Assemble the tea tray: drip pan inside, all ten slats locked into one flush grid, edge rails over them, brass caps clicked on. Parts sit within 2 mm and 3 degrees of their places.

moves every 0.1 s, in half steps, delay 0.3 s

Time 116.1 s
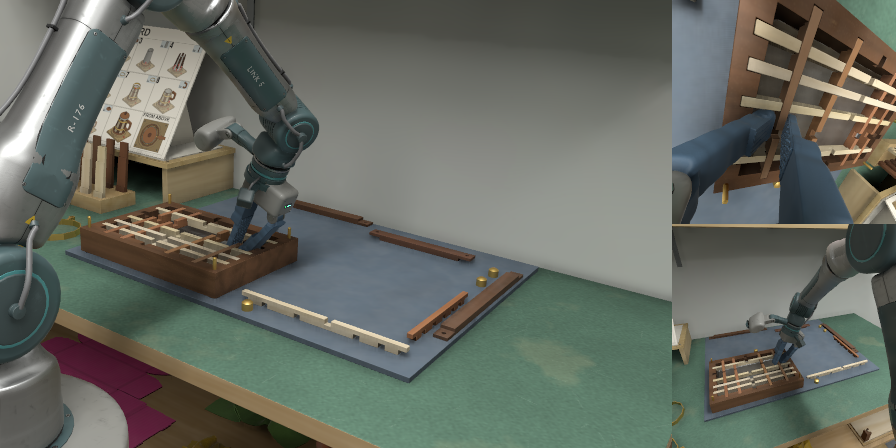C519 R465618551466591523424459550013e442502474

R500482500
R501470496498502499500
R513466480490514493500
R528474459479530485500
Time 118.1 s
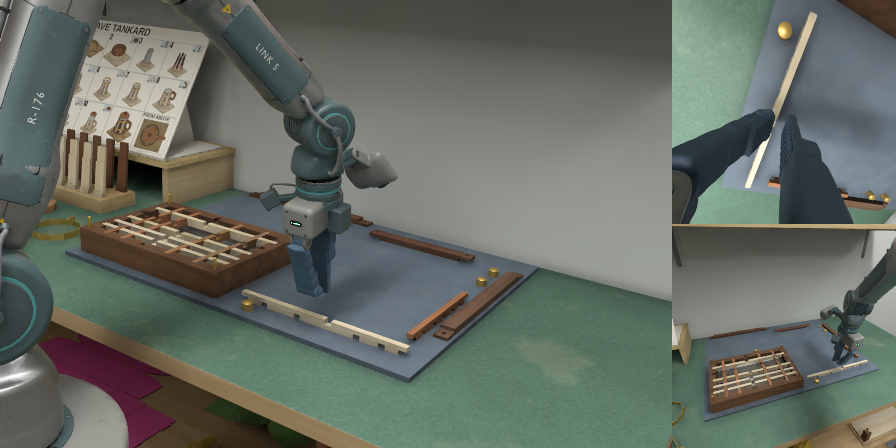C519 R502615500505599513551486585014e438492449

R498498499
hold
hold
hold
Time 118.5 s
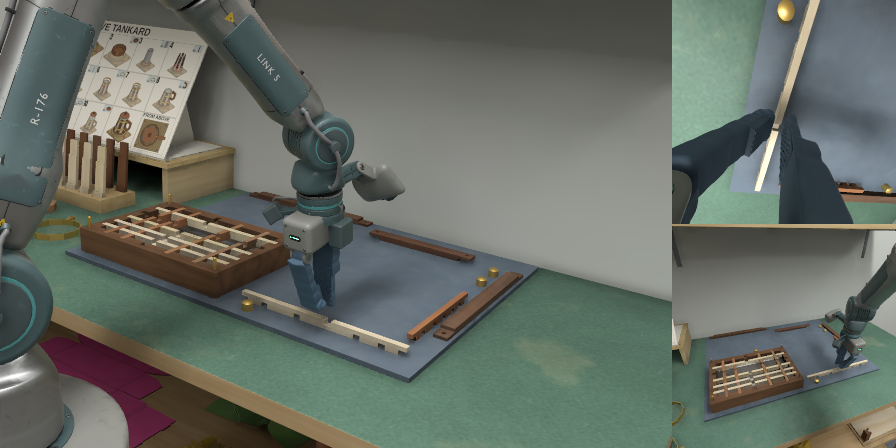C519 R503619498507599513555485582014e439492449

R498504501
R500512500
R501518502
R501520502
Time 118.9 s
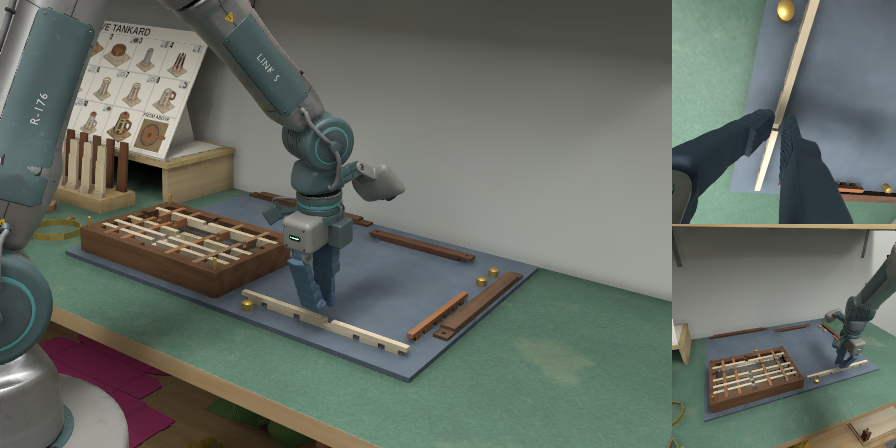C519 R503619498507599513555485582014e439492449

R499520502
R498518501
R498514499
R498512499
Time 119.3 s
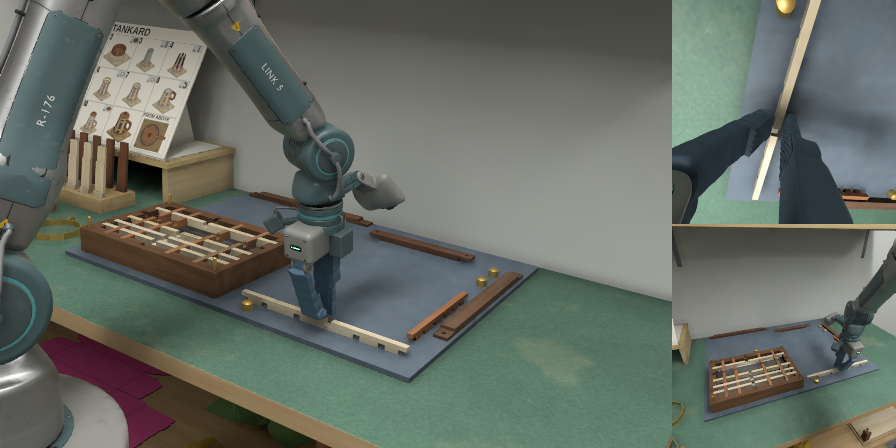C519 R504623499507599512555486582014e442493451

R499508498
R498504499
R498500499
hold
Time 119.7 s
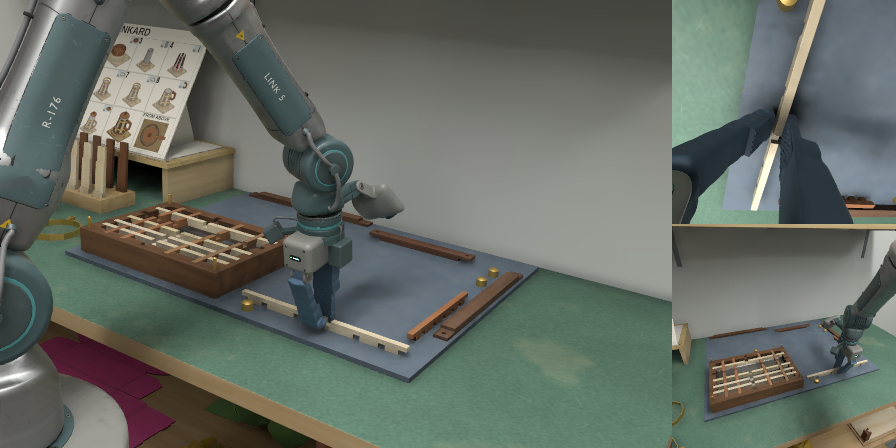C519 R503627499507599512555486582014e444494453

R498498501500500500487
hold
hold
hold
hold
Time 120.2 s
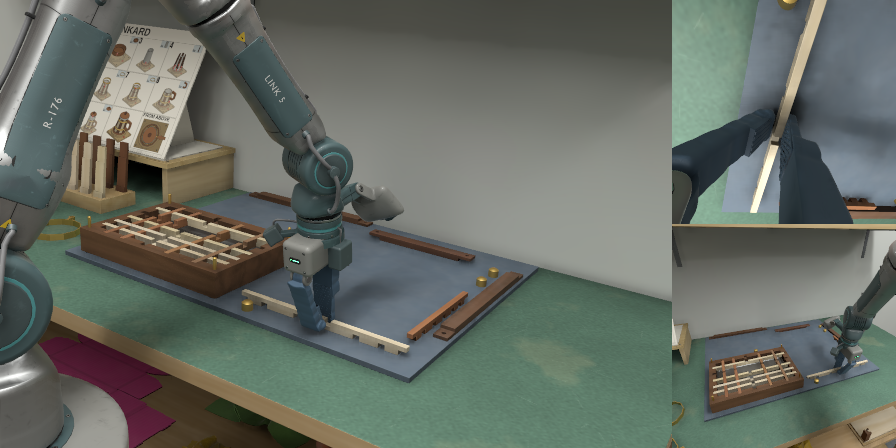C519 R503627499507599513555485582014e444495453

hold
hold
hold
R498484499
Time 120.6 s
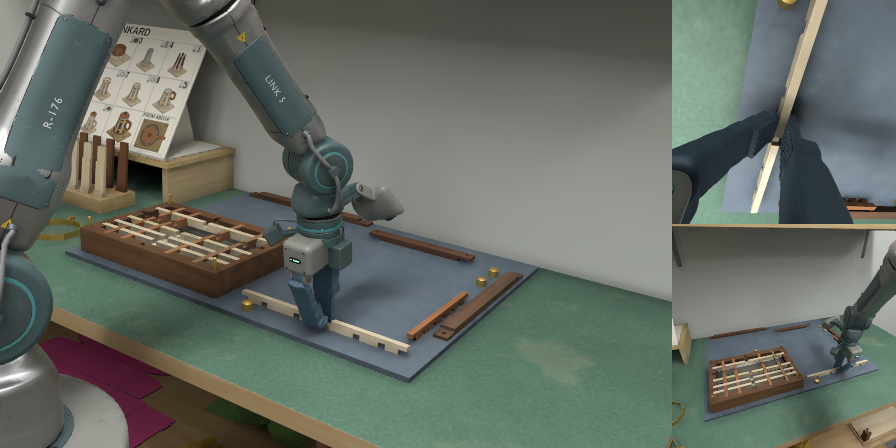C519 R503627499507599512555485582009e444495453

R498464501500498500500
R493438506500490500500
R484424515500478500500
R469424530501458498500
R457434546502440499500
R453454553502432499500
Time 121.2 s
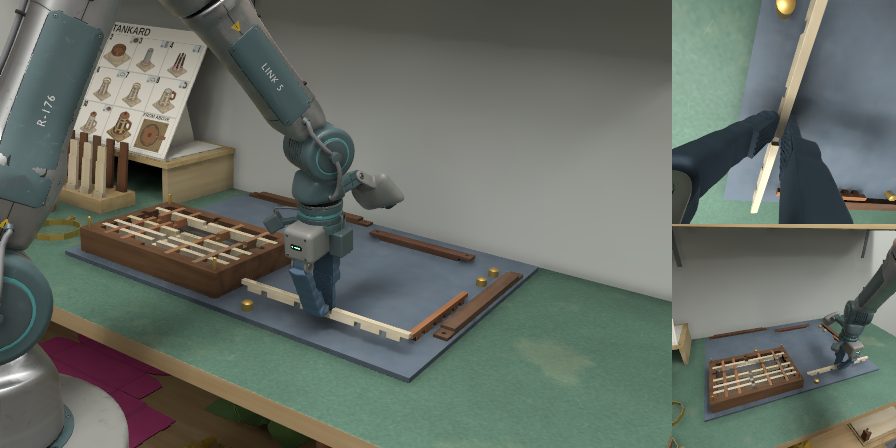C519 R503621499507599513553485584009e440493450

R451472554502430501500
R450486552502428501500
R450492552502428501500
R451498554502430501500
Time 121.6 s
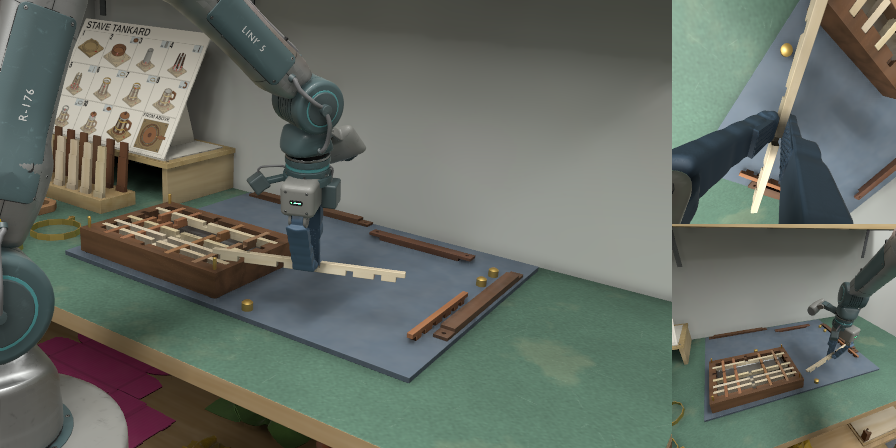C519 R496607508503599515517484597009e433490448

R450500552502430501500
R450500552502430501500
R452498551502430501500
R452498549501430502500
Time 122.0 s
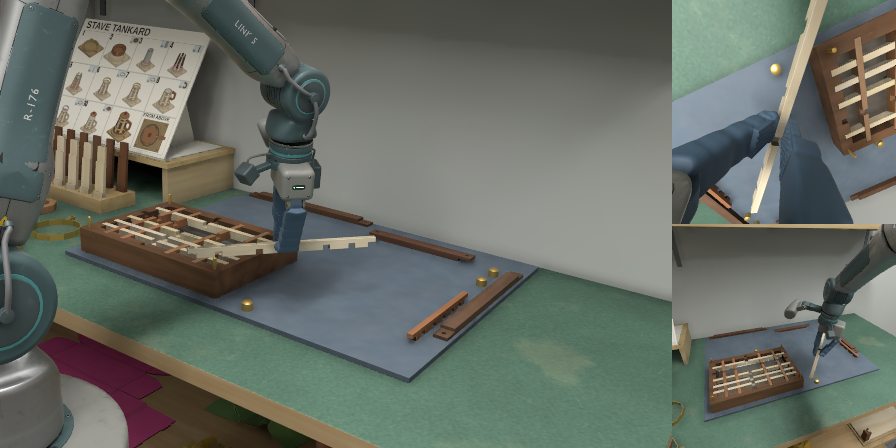C519 R486605519495599516466483593009e432491451

R452498549502430501500
R452498549503430503500
R452498549501430504500
R454498549501430502500
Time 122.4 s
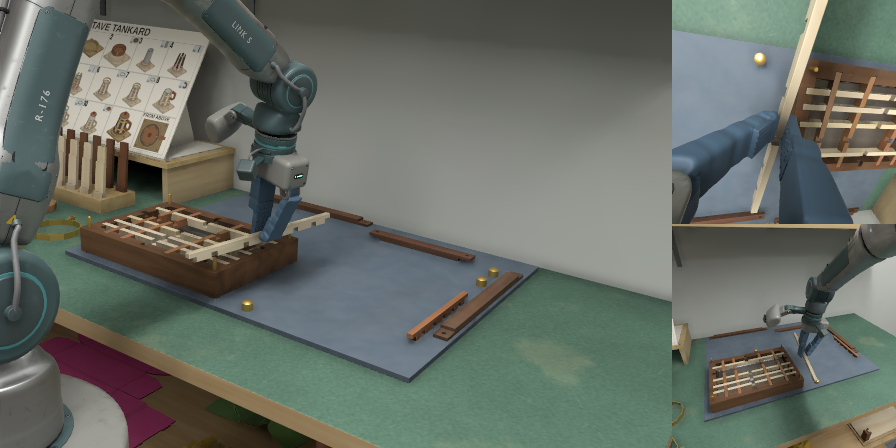C519 R476605530487598512425483563009e433493458

R454498549501430502500
R454496549501430502500
R454498549501430502500
R454498549501430502500
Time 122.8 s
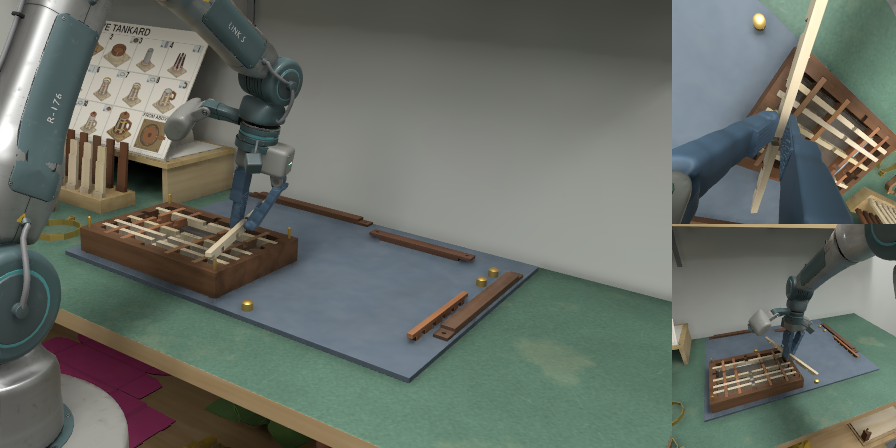C519 R466606541481598505403481517009e434496467

R454498549501430502500
R456498548501430502500
R457502546501432502500
R462514542501438502500
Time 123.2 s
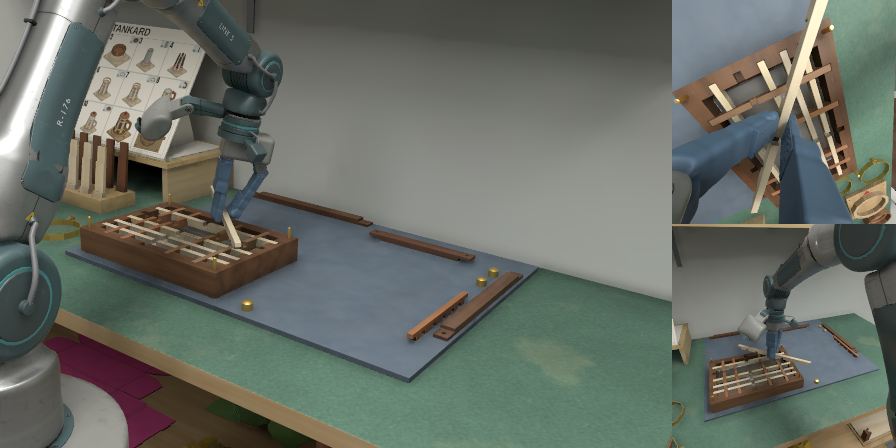C519 R456605551480598495408480467009e432501477

R466526535501448502500
R481532520500470500500
R493530506500490500500
R499518498
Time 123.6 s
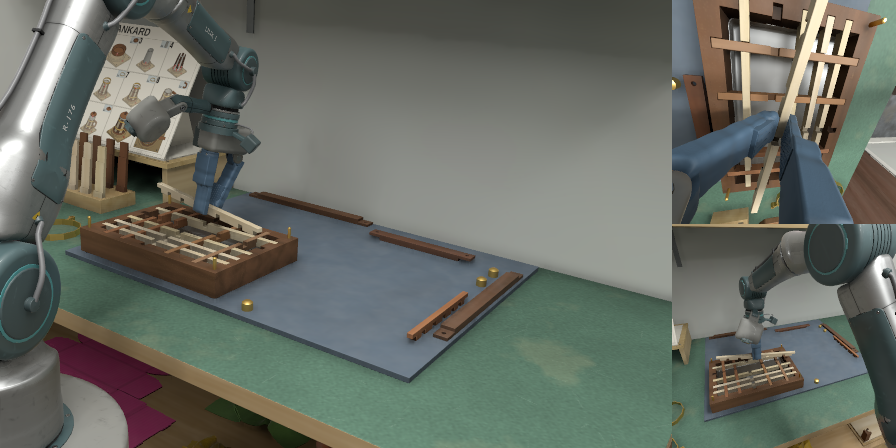C519 R447607562484598486436479427009e430507487

hold
R501498498502500499500
hold
hold
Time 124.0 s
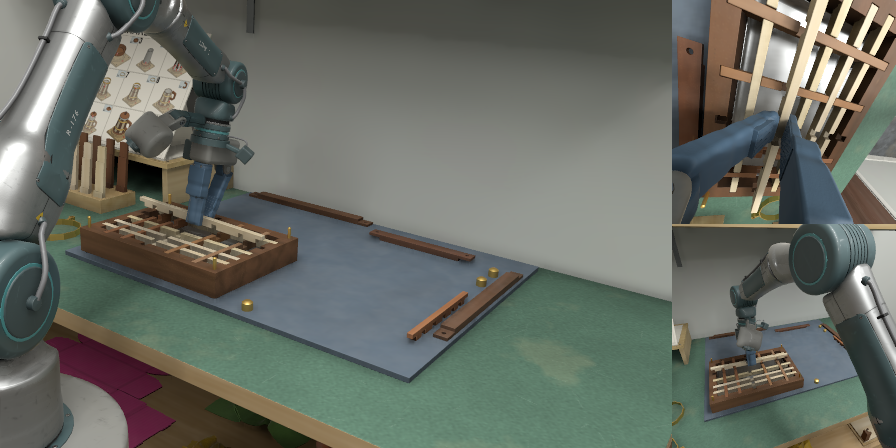C519 R445613564485597483446478419009e429510492

hold
hold
hold
R501496496
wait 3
R499498498
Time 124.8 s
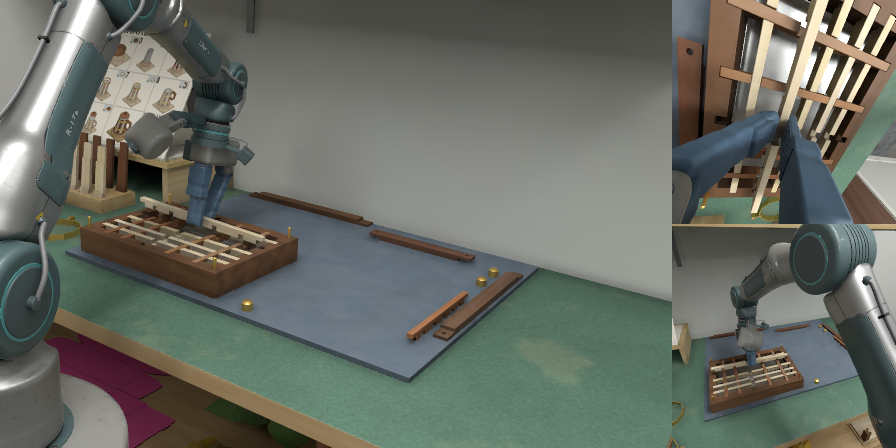C519 R445613564486598484446479418009e429510492

R501502498498500501500
R501504498
hold
R499500498
R499502498
R499506498
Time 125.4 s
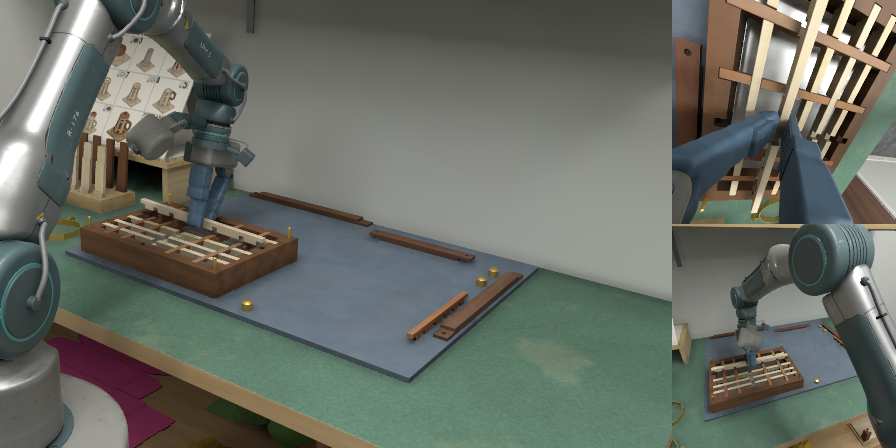C519 R445614564485597483446478419009e429510493

R501506498
R501506498
R501504498
R501504496
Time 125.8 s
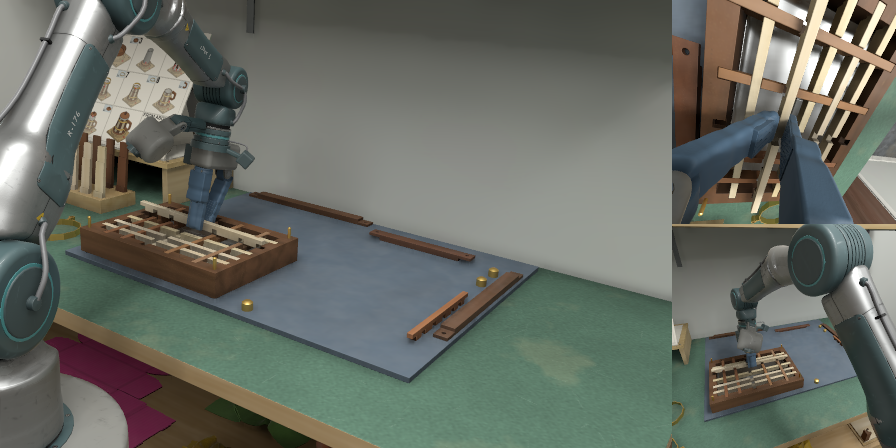C519 R445615564485597483446478419009e429511493

R503502495
R503504495499500498500
R501504496
R501506496499500498500
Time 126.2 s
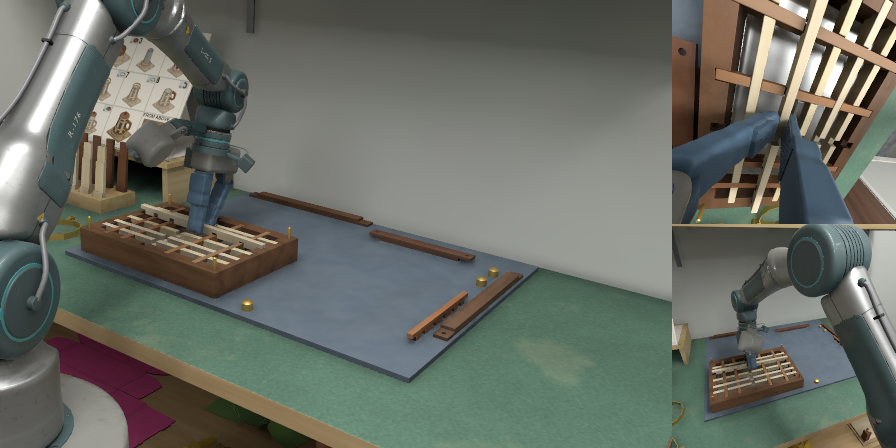C519 R445617564485597483446478419009e429511493

R501506498499500496500
hold
R501502498
hold
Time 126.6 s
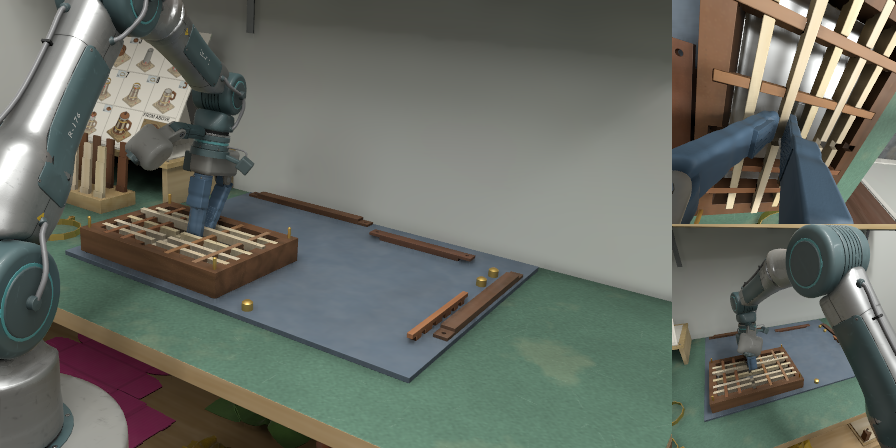C519 R445618564487598482446478419009e429512494

hold
R501498496500500500510
R501498496500500500506
hold
hold
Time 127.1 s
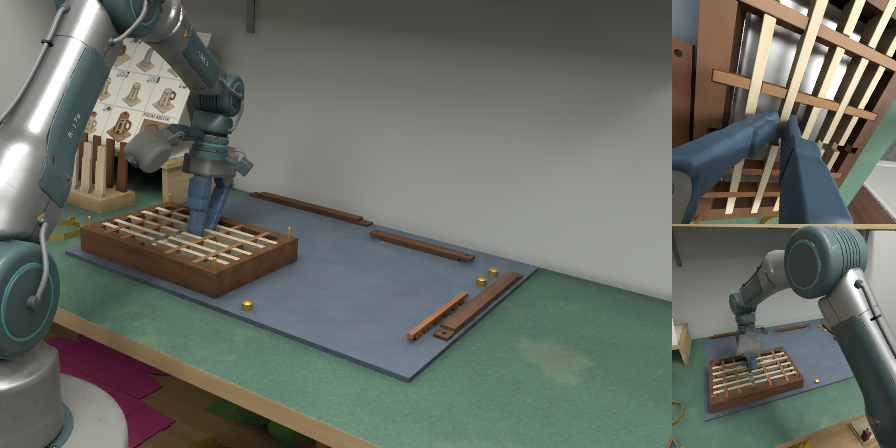C519 R445619564488598482446478419009e429512495

hold
R497496497
hold
R499498496
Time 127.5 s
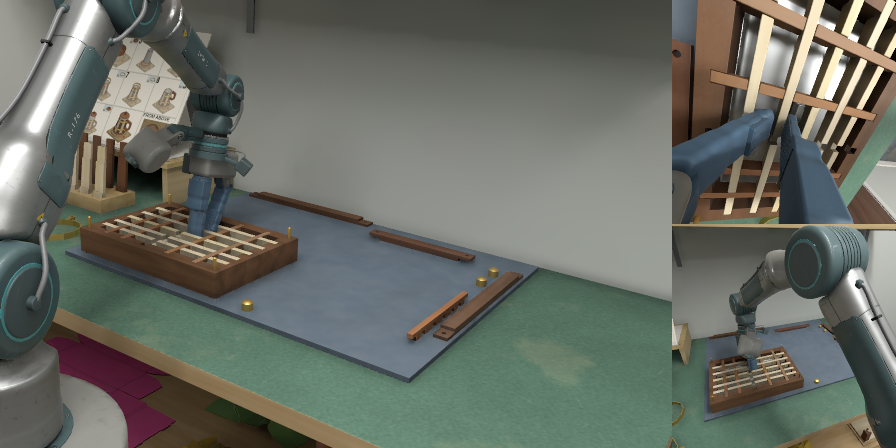C519 R446619564488598482446478419015e429512494

hold
hold
hold
R499482496
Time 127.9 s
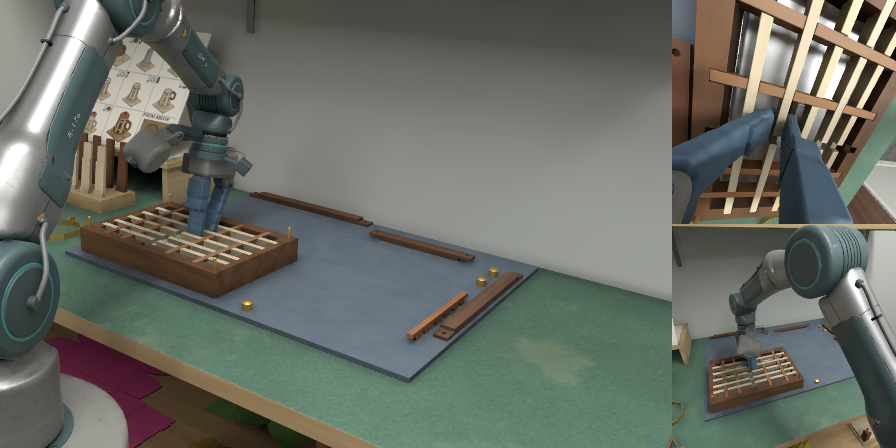C519 R445619564488598482446478419015e429512494

R503466495500502500500
R523454479502512501500
R547456461502522501500
R571468442504534501500
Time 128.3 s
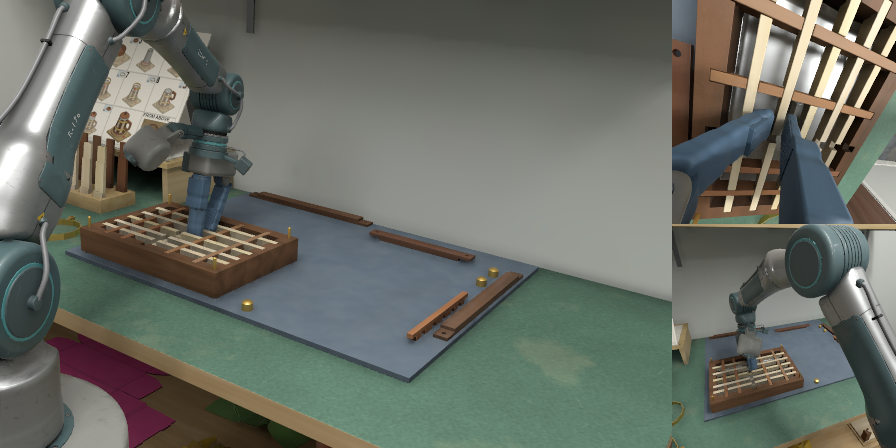C519 R445617564488598482446478419015e429512494

R584486432504542499500
R593496425504546501500
R593496425504546501500
R593496425504546501500
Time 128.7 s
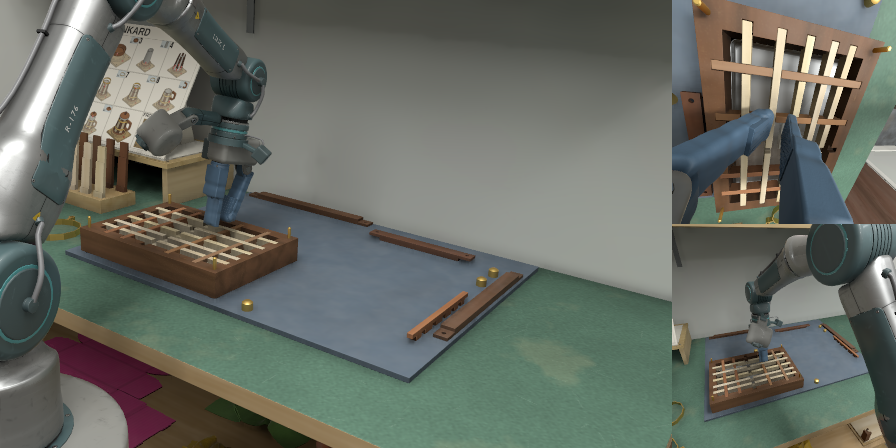C519 R456610555485598487431480430015e432506486

R591498426503544503500
R591498426501544504500
R591498426502544506500
R591498426502546506500
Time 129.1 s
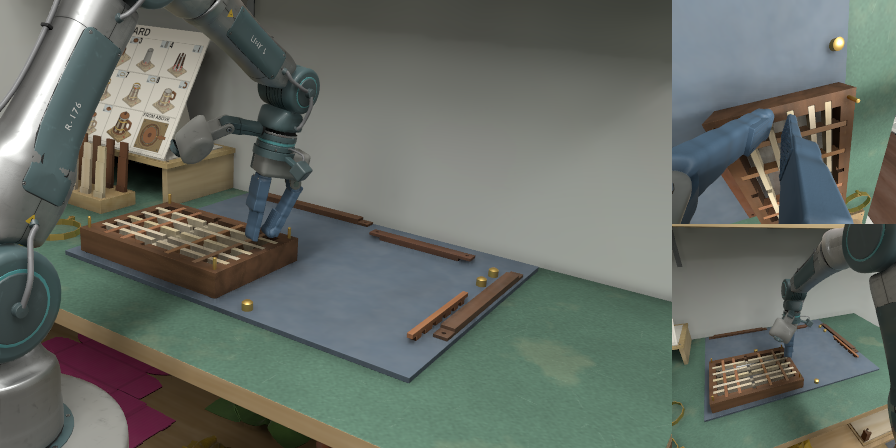C519 R476610540480598496412481457015e440502475

R591498426500546506500
R589498426500544506500
R589498426500544508500
R591498426498544509500
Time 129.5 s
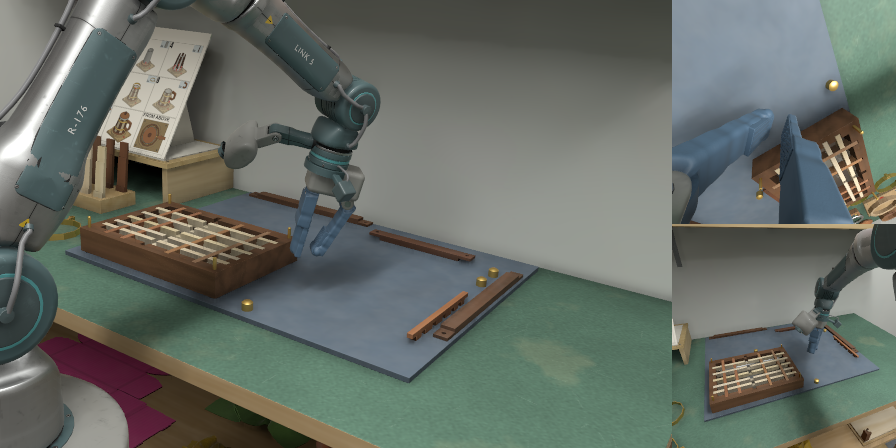C519 R495610524475597505404476487015e448501466

R592498428496544509500
R590500428497544511500
R586502429499542511500
R579512434499538511500
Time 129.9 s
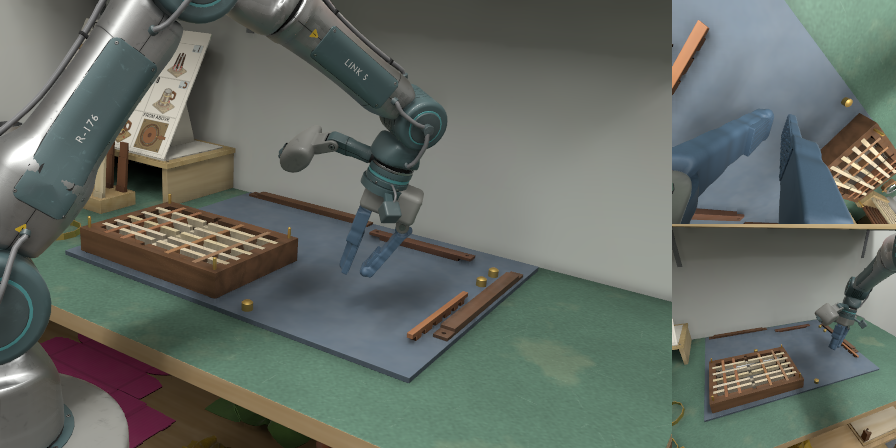C519 R515610509471595513407469519015e459503459

R566524446496532509500
R542534465498520507500
R518534484499510502500
R503520495
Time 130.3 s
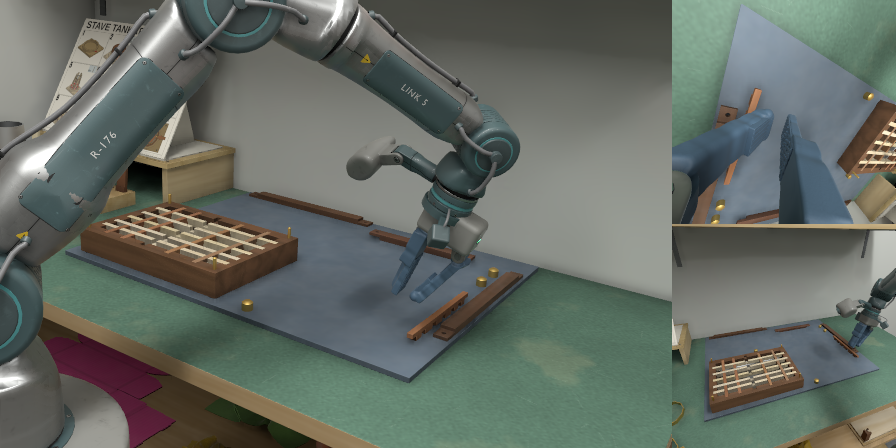C519 R533612495468592521420461545015e471510453

R498504499
hold
hold
hold
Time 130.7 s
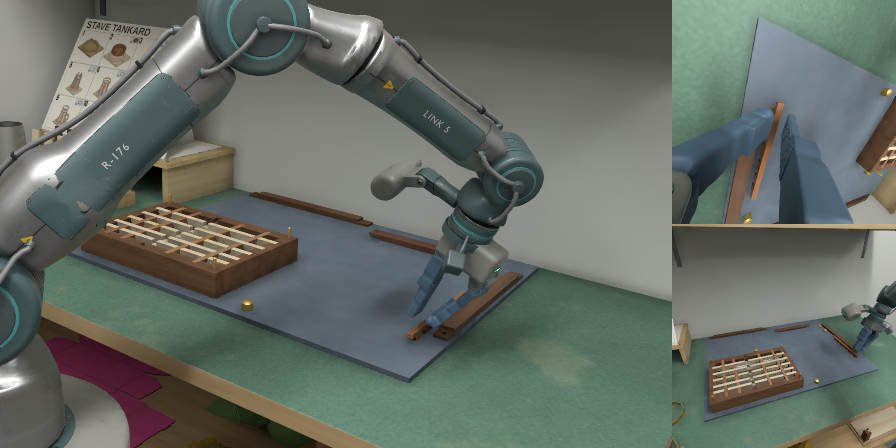C519 R537618492467591523424460551015e478515451

hold
R496498501
R494498502
hold
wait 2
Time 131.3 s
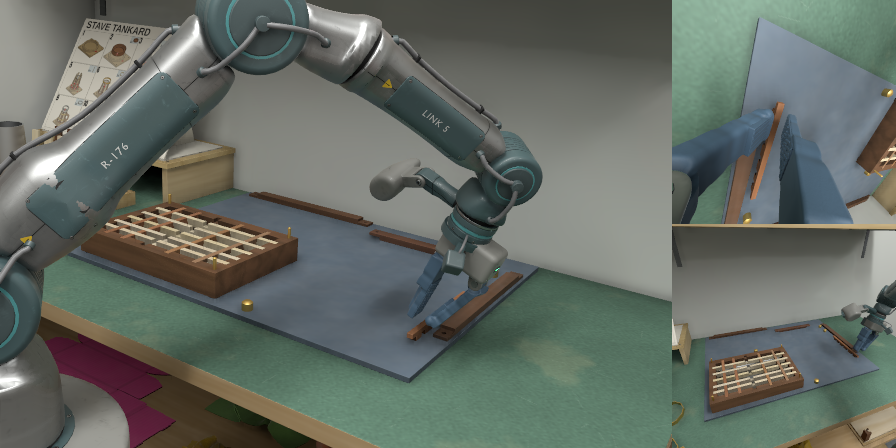C519 R537618492467592523424460551015e478515451

R494504502
R490512503
R489516505
R488518503
R492518502
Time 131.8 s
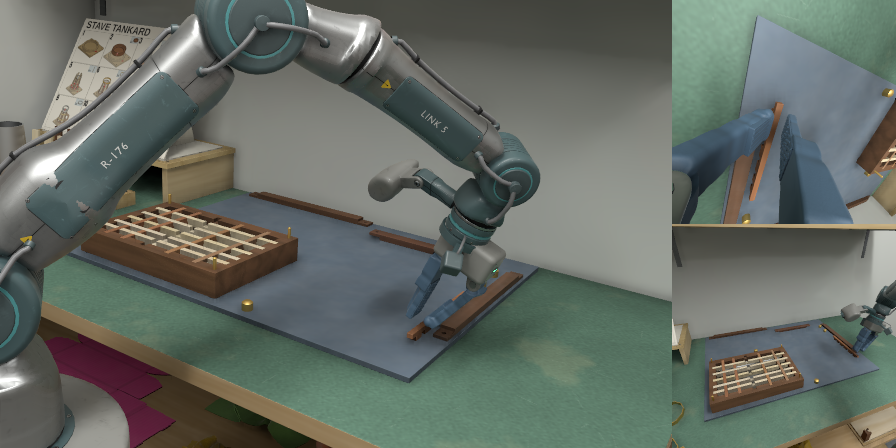C519 R537619492467592523424460551015e478514452

R496518499
R498514501
R498512501
R498506501
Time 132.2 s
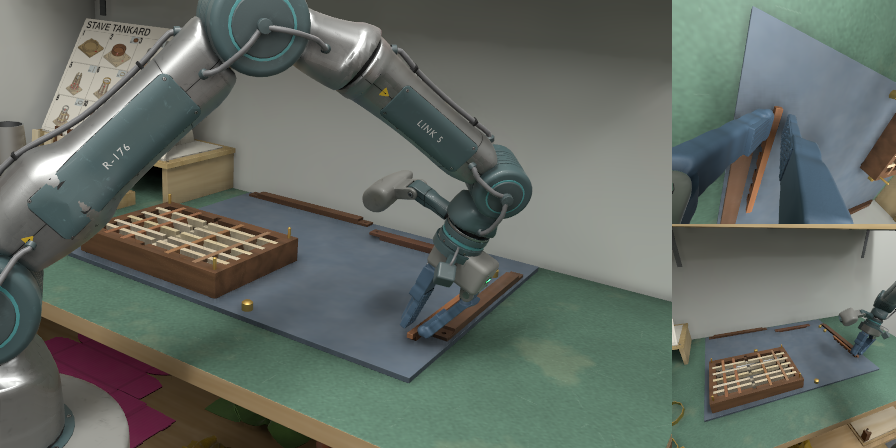C519 R535623493467592522424460551015e478515452

R498504499
hold
hold
R498496499500500500485
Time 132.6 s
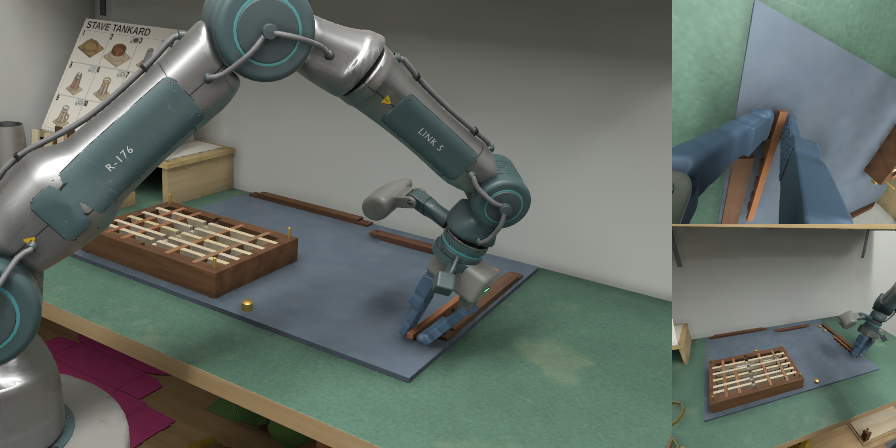C519 R535626493467592522424460551015e479516453

hold
hold
hold
R498498501
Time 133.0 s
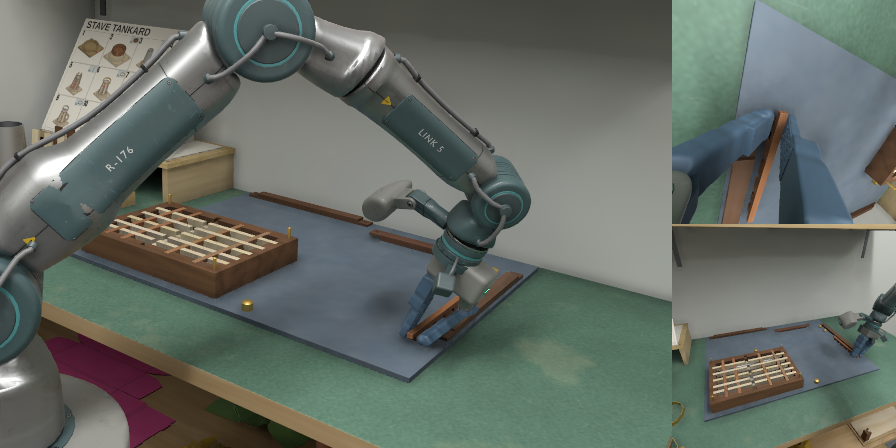C519 R535626493467592522424460551014e479517453

hold
hold
hold
R498482499
R496464499500498500500
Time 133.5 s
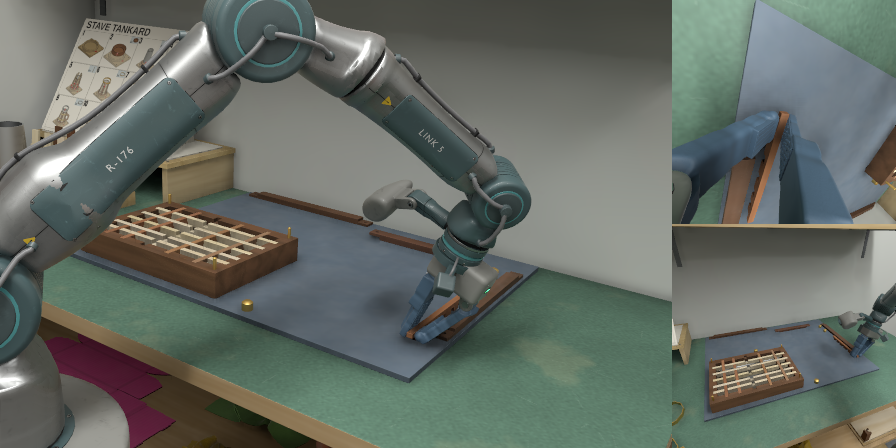C519 R535626493467592523424460551009e479517453

R488440508500490500500
R476424517500480500500
R458424535498462501500
R442436552498444501500
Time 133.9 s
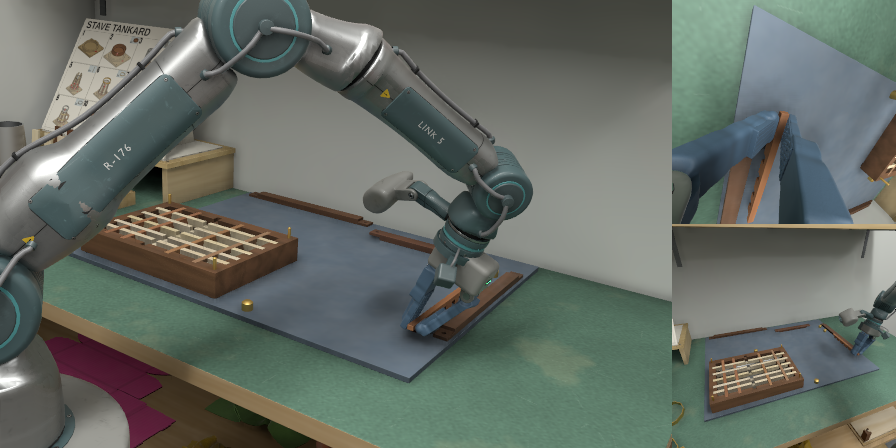C519 R535622493467592522423460550009e478515452

R432458561499432502500
R428476562499428502500
R428490562499430502500
R428494562499430502500
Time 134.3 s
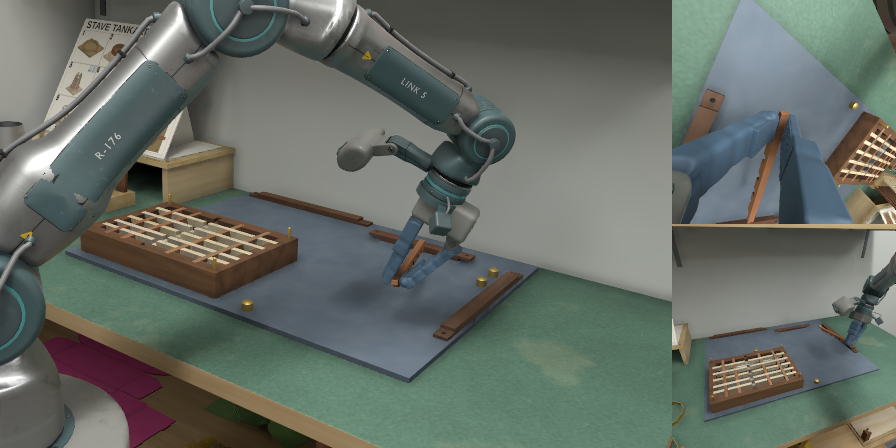C519 R526608501462592510411461524009e472511457

R430496562499430502500
R431496564499430502500
R433496563498430501500
R433498563498430501500
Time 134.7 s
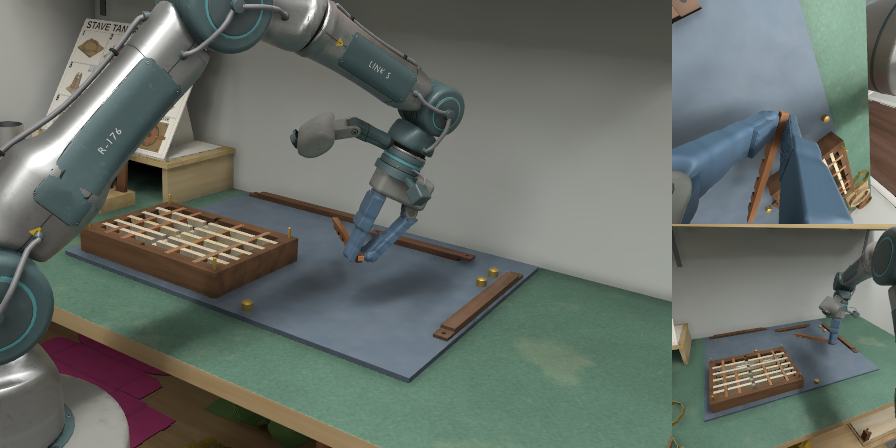C519 R511606515461591489412459476009e466512468

R433498563498432501500
R433498565498432501500
R435498564498430499500
R435498564499430498500
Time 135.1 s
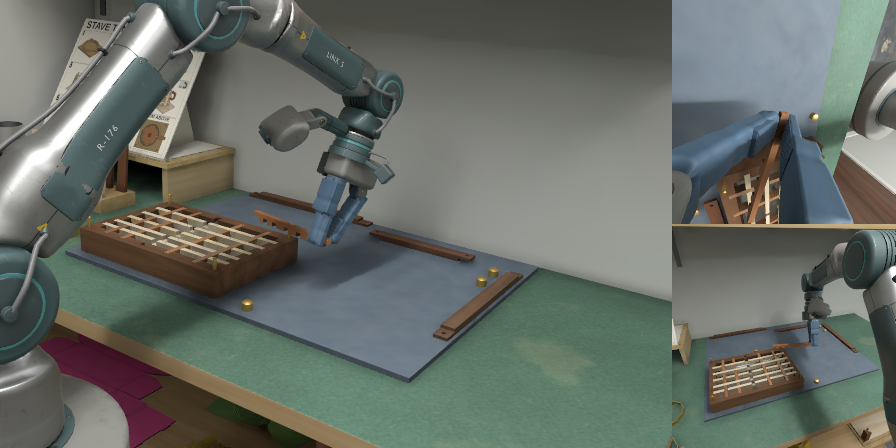C519 R498606528471591469436458436009e457513480

R436498566499430498500
R438498566499430498500
R438498568499430498500
R436496568499430498500
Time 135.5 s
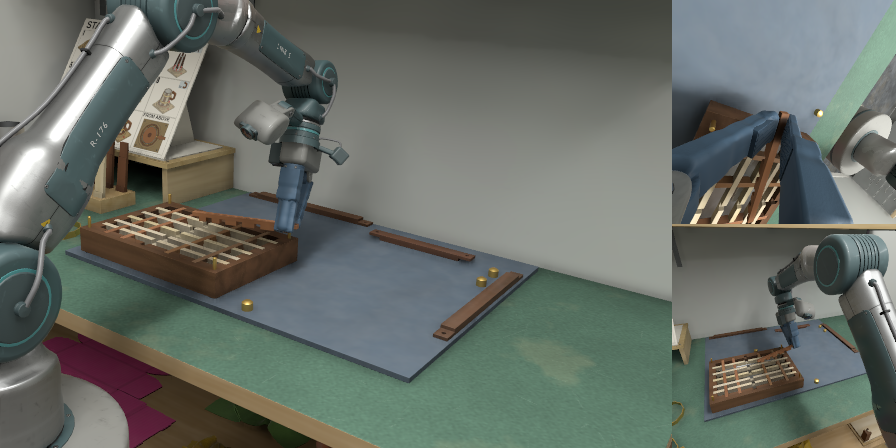C519 R484606542491590458475457413009e447515490

R436496568499430498500
R436498568501430498500
R438498568501430498500
R438498568501432498500
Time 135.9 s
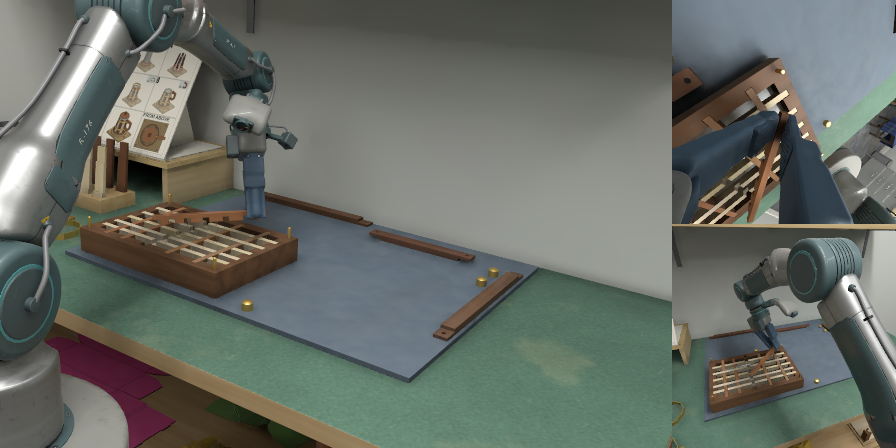C519 R471606557514590458521456413009e434516497

R444504564502438499500
R451510554502446499500
R470520532502466499500
R489526512502486499500
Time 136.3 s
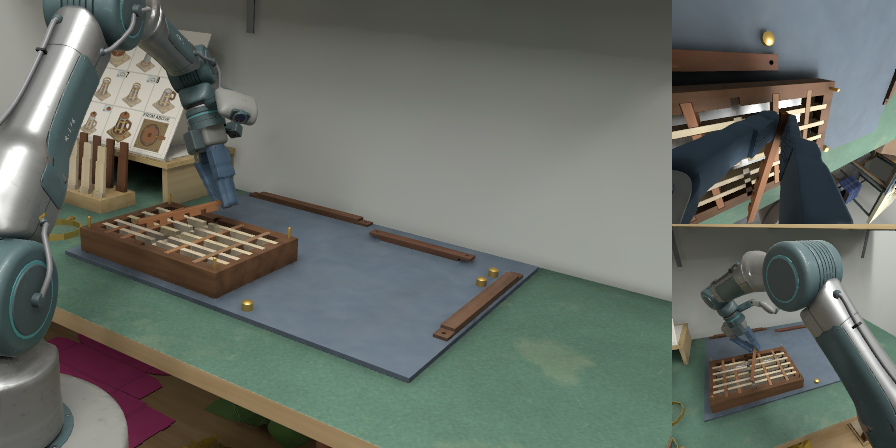C519 R458606572534589471560456434009e422517501

R500520500
hold
hold
R501496496500500500500
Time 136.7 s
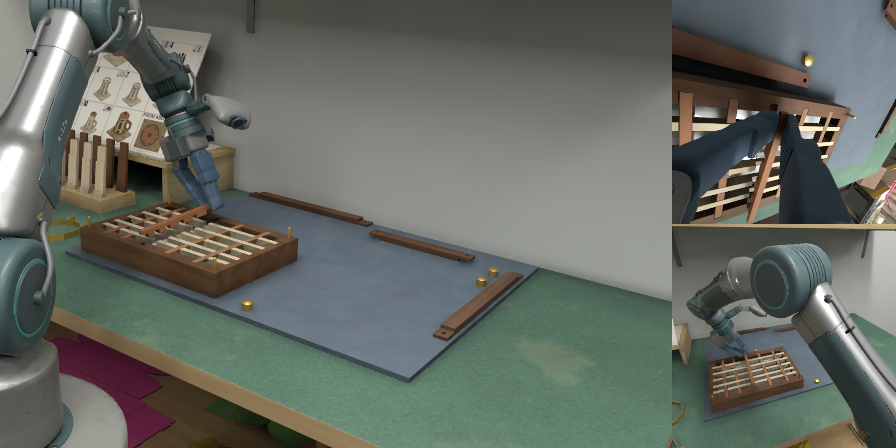C519 R453611578539589479573456448009e417518503

hold
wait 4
R503496495
hold
hold
